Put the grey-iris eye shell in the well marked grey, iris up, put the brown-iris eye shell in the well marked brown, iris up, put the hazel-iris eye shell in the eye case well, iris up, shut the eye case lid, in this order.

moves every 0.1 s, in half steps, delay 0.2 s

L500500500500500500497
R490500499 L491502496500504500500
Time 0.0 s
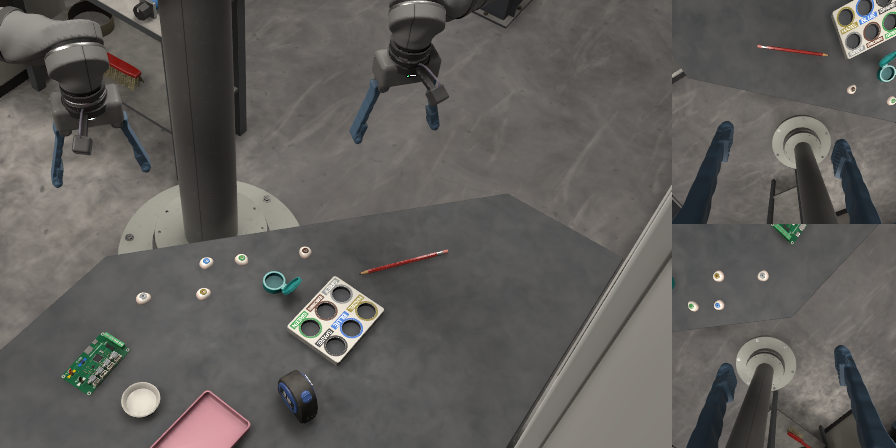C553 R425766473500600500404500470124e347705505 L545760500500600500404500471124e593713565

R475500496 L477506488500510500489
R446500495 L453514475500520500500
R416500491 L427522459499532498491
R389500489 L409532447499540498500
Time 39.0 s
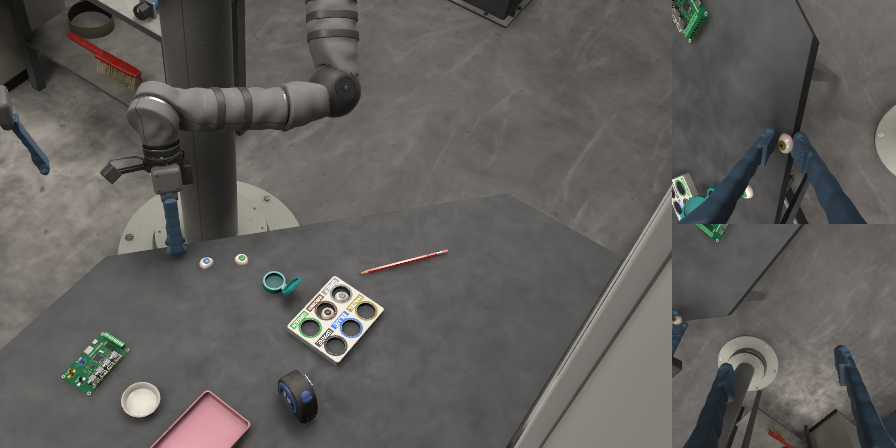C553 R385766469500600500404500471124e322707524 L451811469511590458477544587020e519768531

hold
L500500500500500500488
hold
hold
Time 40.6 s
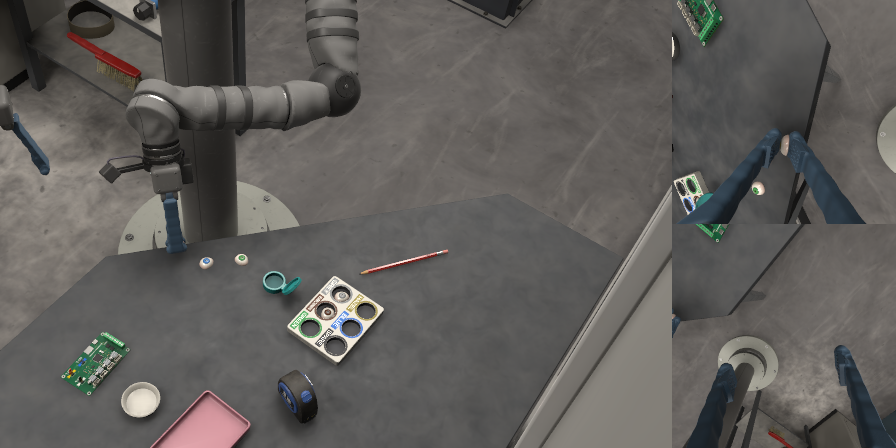C553 R385766469500600500404500471124e322707524 L452807466511589457477545586009e519766529

hold
hold
L500500500
hold
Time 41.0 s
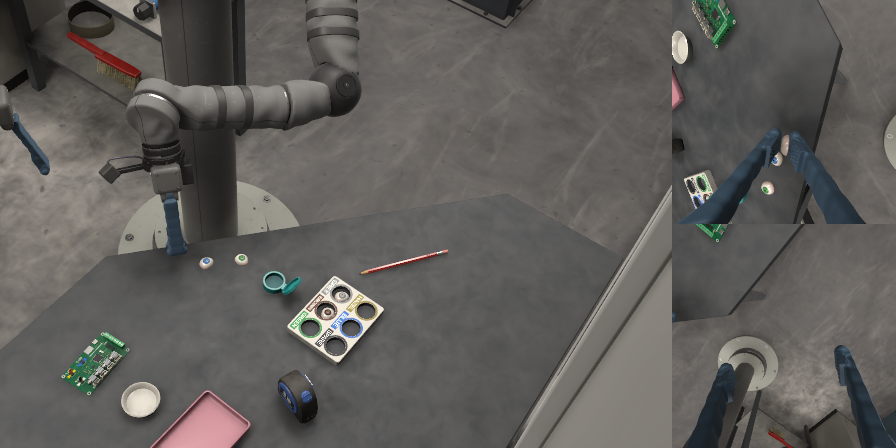C553 R385766469500600500404500471124e322707524 L453805464512588455478547585009e519765528

L508500498500496500500
L520496495499488498500
L541492487497478499500
L566490482497468499500
L587488474496462498500
L602490472498458497500
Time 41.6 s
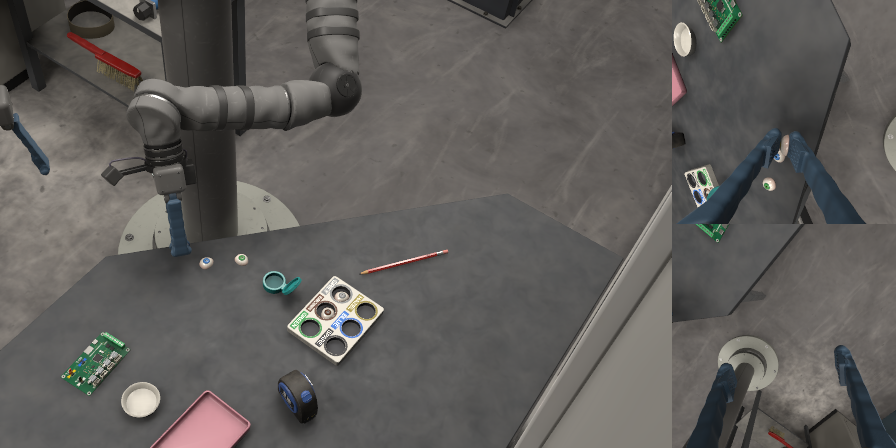C553 R385766469500600500404500471124e322707524 L455805463515588455473548584009e519765529

L604490471498458497500
L606492470496456498500
L604494471496456498500
L602498472496456498500
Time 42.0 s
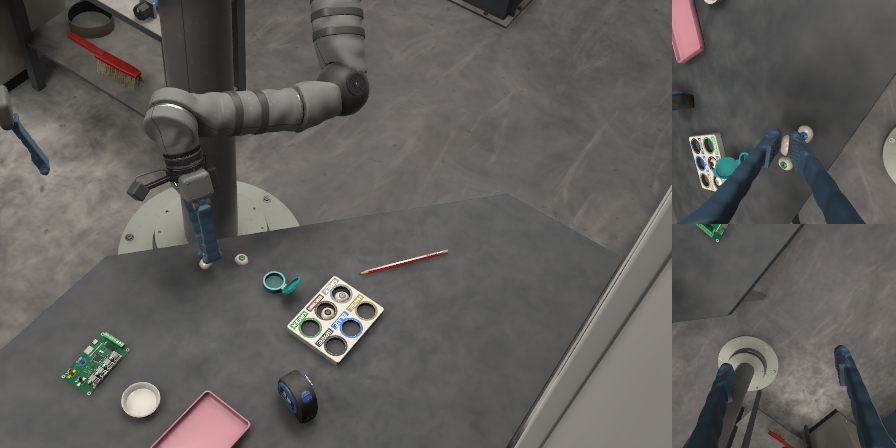C553 R385766469500600500404500471124e322707524 L471803459525587458456549575009e523765529

L601504471496458498500
L598508470495458496500e518488494
L583512472495462496500
L566514478498466497500
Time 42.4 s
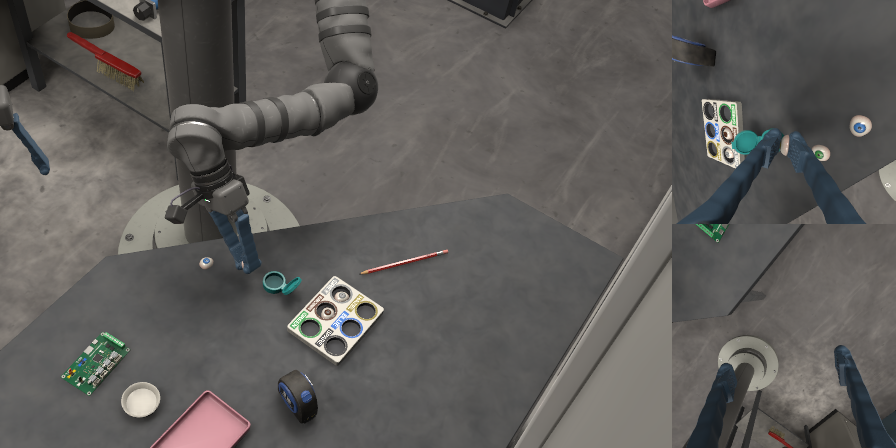C553 R385766469500600500404500471124e322707524 L487802454536586464440551561009e527764530

L542512485499476498500
L523508491
hold
hold
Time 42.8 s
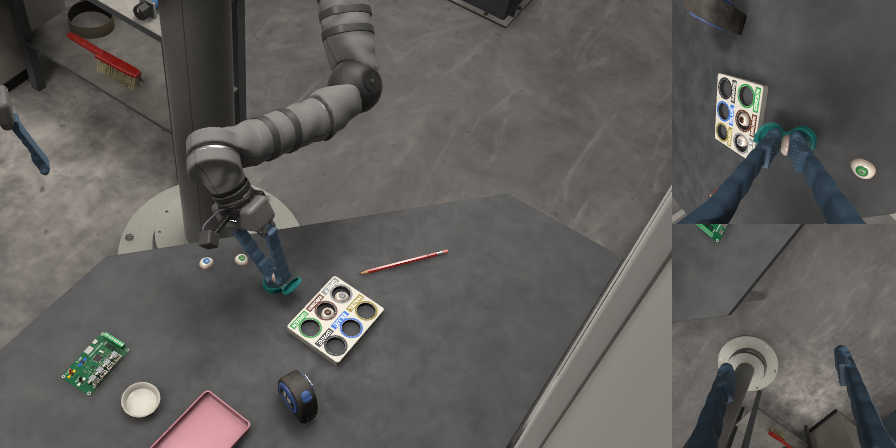C553 R385766469500600500404500471124e322707524 L499804450544585471430553548009e528762529

hold
hold
L500504500
L498508501
L500510500
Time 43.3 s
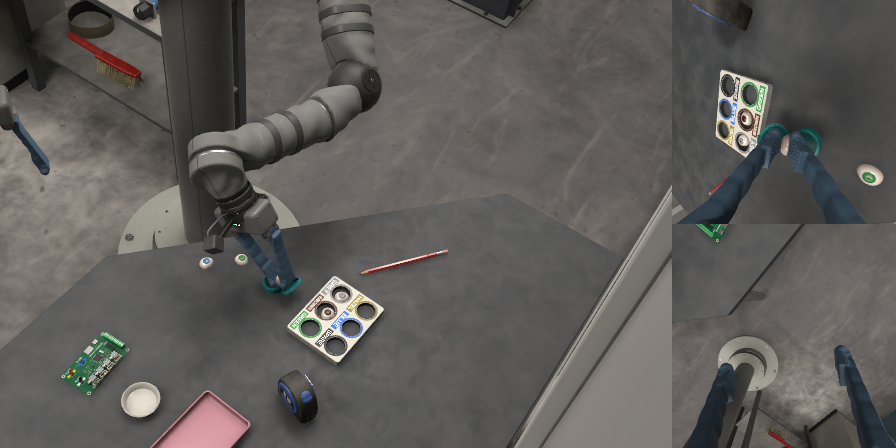C553 R385766469500600500404500471124e322707524 L501805449544585471429553546009e528762528

L500510500
hold
L501504502500500500506
hold
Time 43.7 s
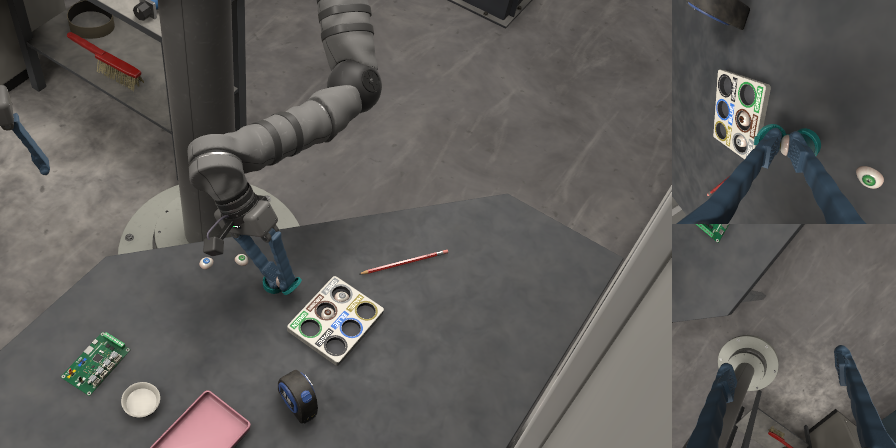C553 R385766469500600500404500471124e322707524 L500806449545585471429553546009e528762529

hold
L498502501
hold
L493500504
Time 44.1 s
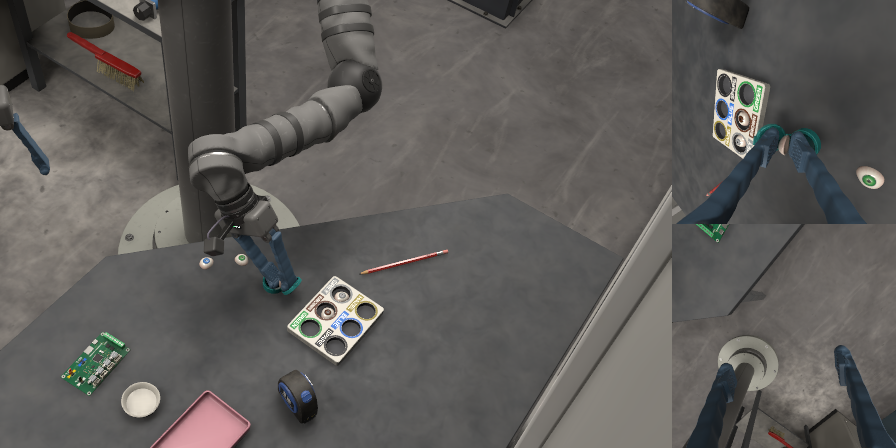C553 R385766469500600500404500471124e322707524 L501806450545585471429553546015e528762529

L488498507
L483498510
L483496510
L483496510
L483494510500500500506
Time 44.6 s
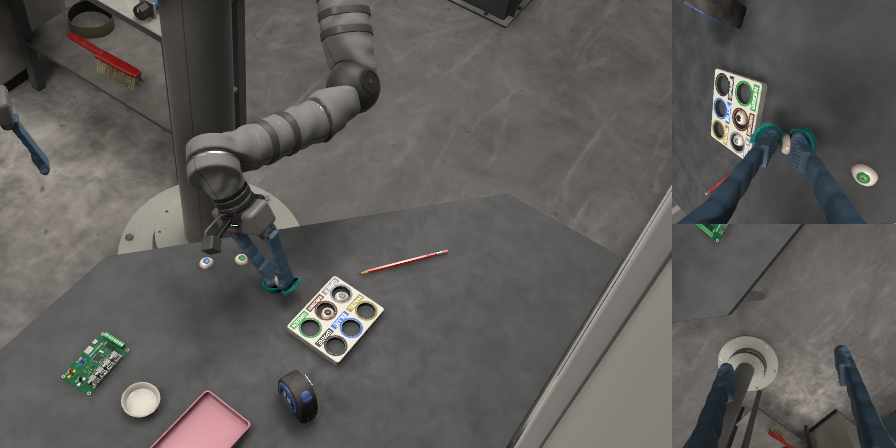C553 R385766469500600500404500471124e322707524 L499806451545585471429553546015e527763529

L483492510
L484492509
L489494509
hold
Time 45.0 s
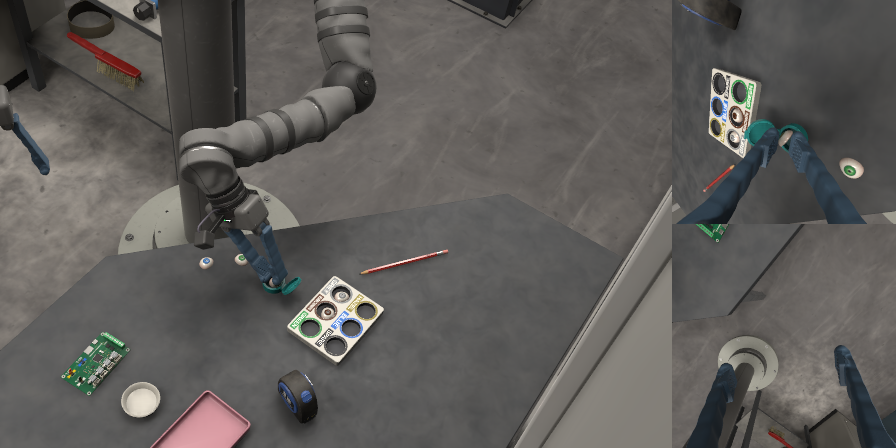C553 R385766469500600500404500471124e322707524 L496806452544585471429553546015e525764529

hold
hold
hold
hold
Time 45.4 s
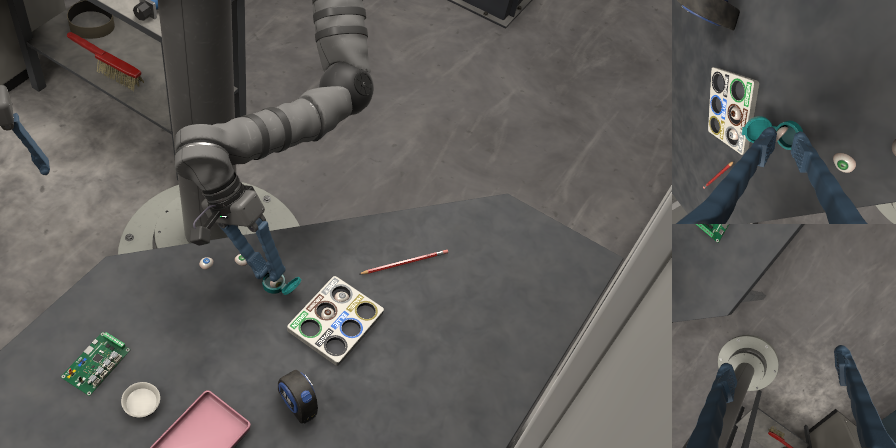C553 R385766469500600500404500471124e322707524 L495805453544585471429553546021e524765530

hold
L502500496505510509500
L503500494512522516500
L508500490519530524500
L509502492521534525500
L508504493522534526500
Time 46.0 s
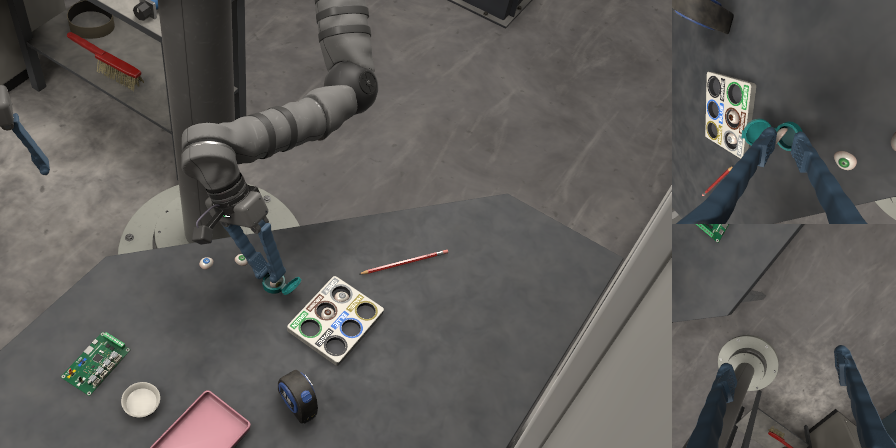C553 R385766469500600500404500471124e322707524 L495805453538588472430548553021e527764530

L506508494522534526500
L506508499524534525500
L504508502525532523500
L500504507518522515500
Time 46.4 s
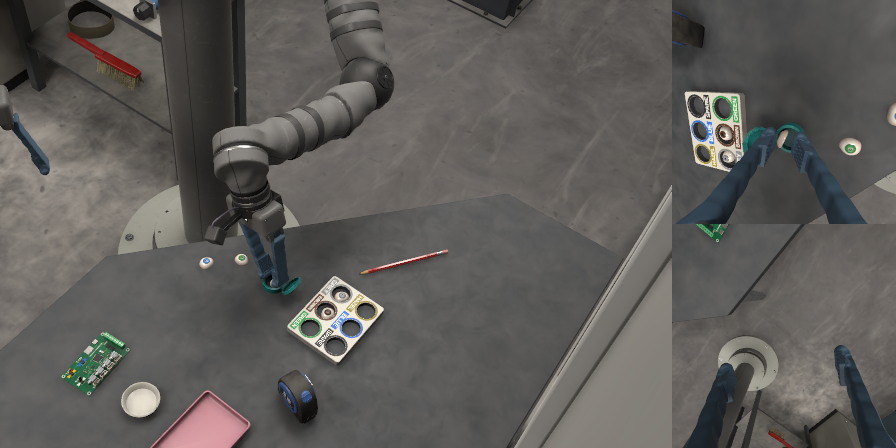C553 R385766469500600500404500471124e322707524 L496806452520595478436530571021e533762530

L496504509
L493502511
L491500512
L491500512
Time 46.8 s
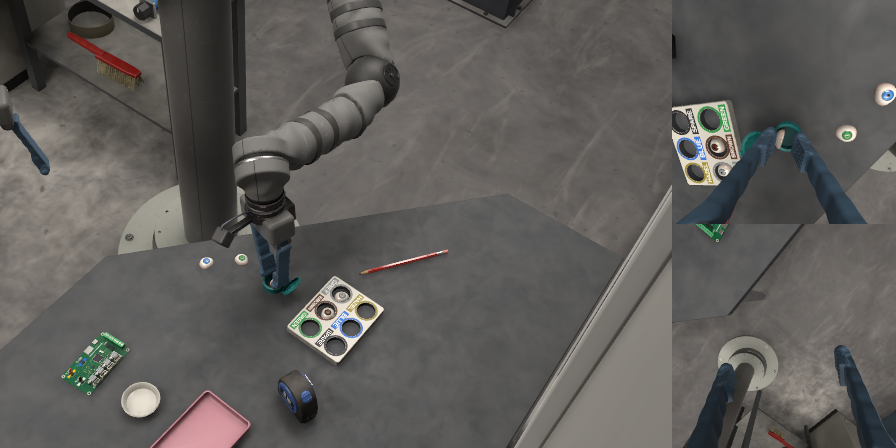C553 R385766469500600500404500471124e322707524 L496807453510598485443518580021e536760529

L490498511
L492494507495490496500
L497490502491478493500
L497484495487466489500
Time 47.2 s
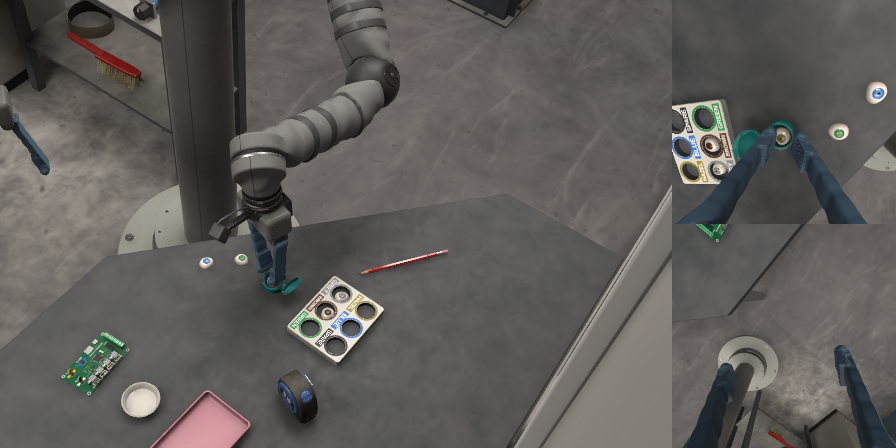C553 R385766469500600500404500471124e322707524 L495806455510598485443518580021e536761530

L501482490485462486500
L501486490488470488500
hold
hold
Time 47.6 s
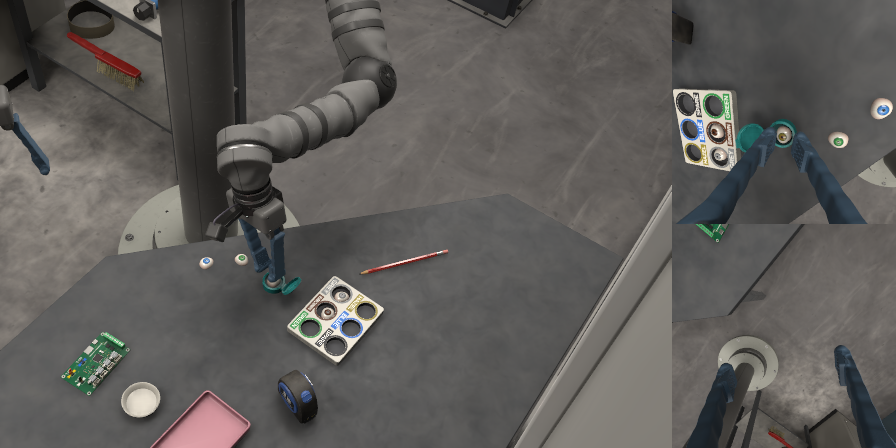C553 R385766469500600500404500471124e322707524 L494804454519596481431527568021e534760529

hold
hold
L500486500500500500510
L502470499500496500540
L507442496500492500540
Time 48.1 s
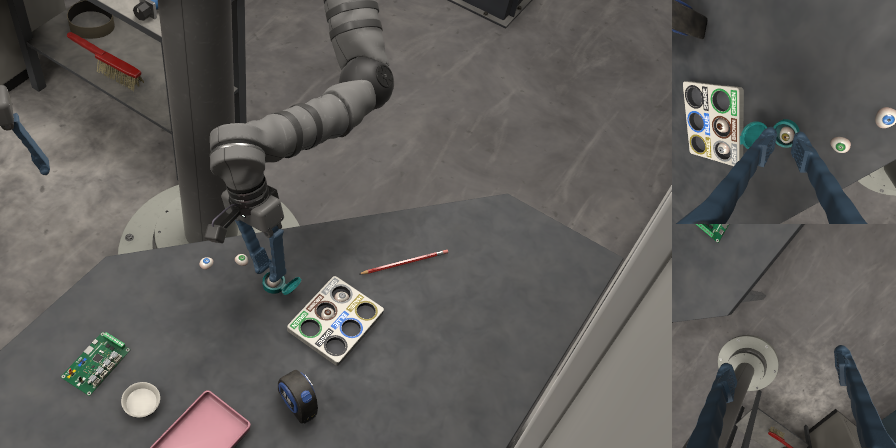C553 R385766469500600500404500471124e322707524 L495803453522596480429529564021e533760528

L512430493501486502540e514450473
L522452487501482502540
L528492481501478502536
L528526484503482501500
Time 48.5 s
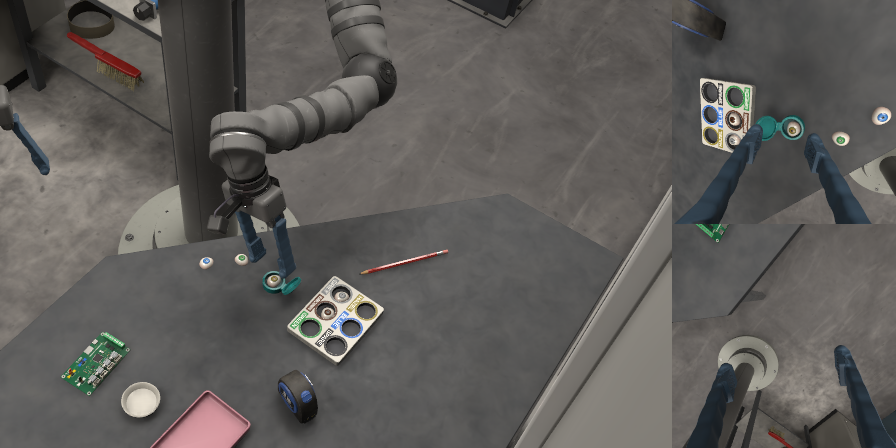C553 R385766469500600500404500471124e322707524 L496795453522596481426529560061e534756526

L518536487500488500500
L507528496500494500500
L502516499
hold
